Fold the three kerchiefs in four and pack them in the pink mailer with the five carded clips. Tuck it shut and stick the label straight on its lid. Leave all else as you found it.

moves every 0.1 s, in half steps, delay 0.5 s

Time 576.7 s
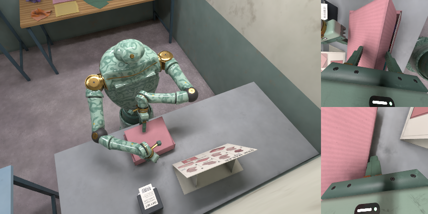C556 R496798349531594514574485435000e413757369 L475777390495586450464545582064e549728425

hold
hold
L502508499497500499500
L500514500496500497500
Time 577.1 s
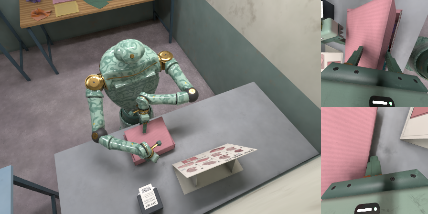C556 R496798349531594514574485435000e413757369 L475778389494588453464542583064e550730425

L500516500496500497500
L499512498496500497497
L500512500505500502500
L498512501517500507497
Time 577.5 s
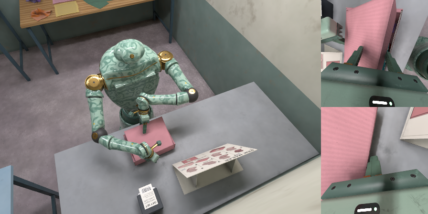C556 R496798349531594514574485435000e414757369 L475779389494588453463542583064e550731425

L500510500523500510500
L500508500524500512506
L499508503521500510500
L498506505518500509507
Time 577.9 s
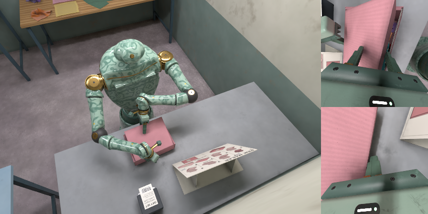C556 R496798349531594514574485435000e413757369 L475782389495587451464545582063e549732425

L497508508517500507500
L495506512517500507507
L493506513517500507500
L495504512515500508500
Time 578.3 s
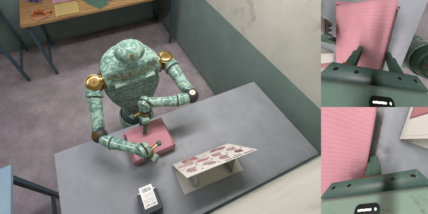C556 R496798349531594514574485435000e413757369 L475783390489593465461528588067e551733426

L496506509
L497510506
L497514504
L497516504
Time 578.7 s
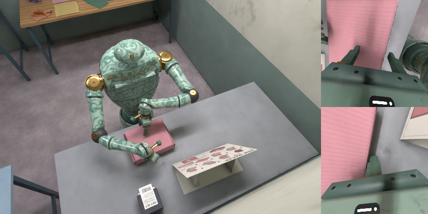C556 R496798350531594514574485435000e413757369 L474784392485596475460518590082e552734427

L497518504
L499518503
L499512503500500500500
hold
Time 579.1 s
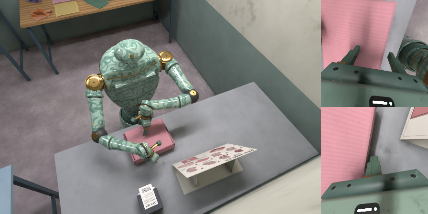C556 R496798350531594514574485435000e413757369 L474786393482596479460512591082e552735427

hold
L498502501502500499500
hold
hold
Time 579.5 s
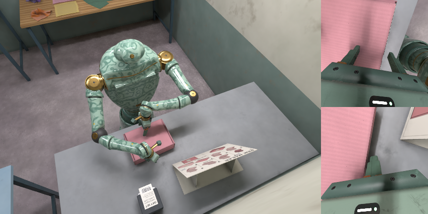C556 R496798350531594514574485435000e413757369 L474789393482596479460512591081e552738427

L500504500
L500506500
L500508500
L500508500
L500508500
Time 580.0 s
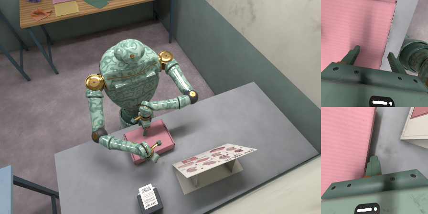C556 R496798350531594514574485435000e413757369 L474789393483596479460513591082e551738427

L500506500
hold
L500504500
hold
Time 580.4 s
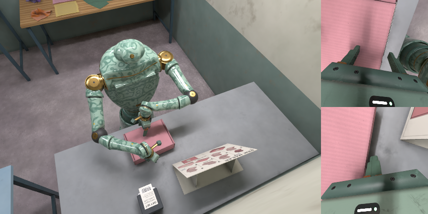C556 R496798350531594514574485435000e413757369 L474790393483596479460513591081e551739427

hold
hold
L500500500
L500496500
L500492500
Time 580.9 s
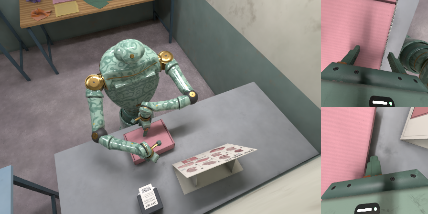C556 R496798350531594514574485435000e413757369 L474791393483596479460513591081e551739427

L500488500e500500500
L500484500
L501480502
L500474500
L500472500
L498480501
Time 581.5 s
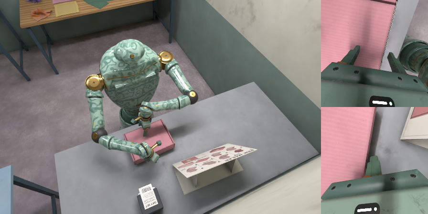C556 R496798350531594514574485435000e413757369 L474790393483596479460512591081e551739427

hold
hold
hold
hold
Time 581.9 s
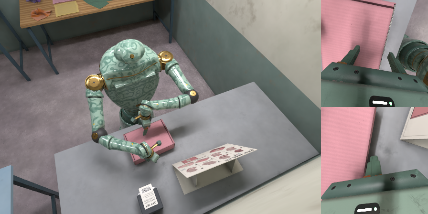C556 R496798350531594514574485435000e413757369 L474785393483596479460512591081e552737427

hold
R498490501e495476494 L501490502e501478502
R499474503e491446491 L501476502e500448504
R500456500e492424493 L498460501e497426508
R499448503499500498500e494418497 L498448501e497418511
R500446500e496420500 L500446500e495420512
R500452500500500500500e500430504 L501454502e496434513
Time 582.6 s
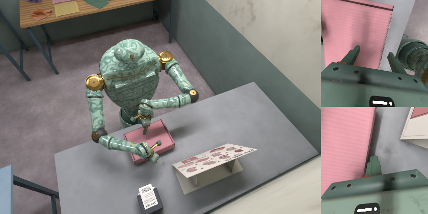C556 R496798350531594514574485435000e413756369 L474784393483596480460512591081e552733427

R501460502e504438507 L499460503e495444512
R499460503e504440507 L500458500e495446512
R500456500e502438508 L500456500e495444512
R500458500e505440509 L500458500e495446512
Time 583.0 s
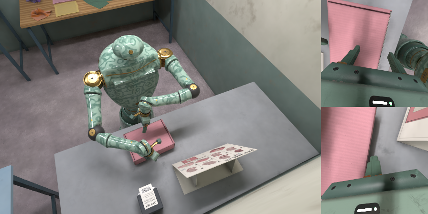C556 R496790350532594513574484435000e412744368 L473776393483596479460512591081e551721428

R500460500e505440509 L500460500e495446512
R500464500e506440508 L500462500e494448510
R500472500e507446510 L500472500e494454510
R500488500501500502500e505466506 L500486500e496472505
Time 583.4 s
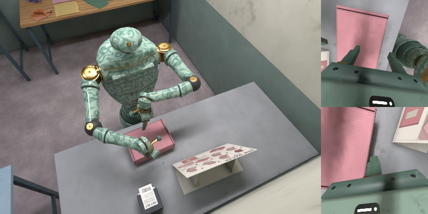C556 R496781350532594513574484435000e412729369 L474767393483596480460512591081e550708430

Re503486501 Le497490504
hold
hold
hold
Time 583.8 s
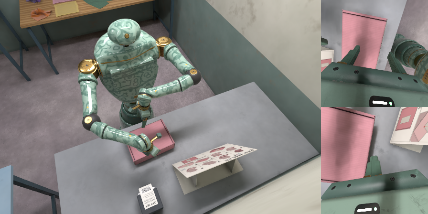C556 R496772350532594513574484435000e413717371 L474758393483596479460512591081e549696433

R474498484490502489507 L524498481503500501496
R449498468481506481509 L550500461504500500500
R436498459479508477500 L560500451506498499496
R441498460479506477503 L558500455506498499500
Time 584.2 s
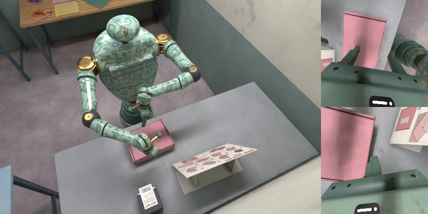C556 R496771350531594514574485435000e414712371 L474756393483596480460512591081e548693433

R448498460479506477500 L555498458506498499496
R454500459479506477504 L551498463506498499500
R457500457479508477500 L543498466506500499496
R461500459479508477503 L537500472506500499500
